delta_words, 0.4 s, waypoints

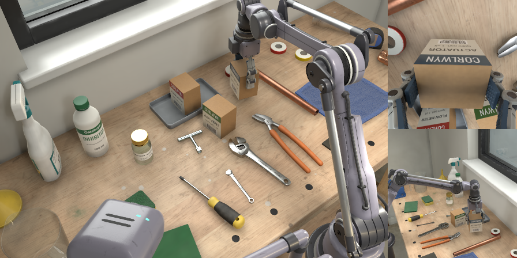R 114 798 927, 0 100 0, 32 0 -95, 74. Camera 1768, -3 74 67, 100 4 0

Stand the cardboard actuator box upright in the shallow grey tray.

R left 44 up 70 away 2 ccw 9 close 2
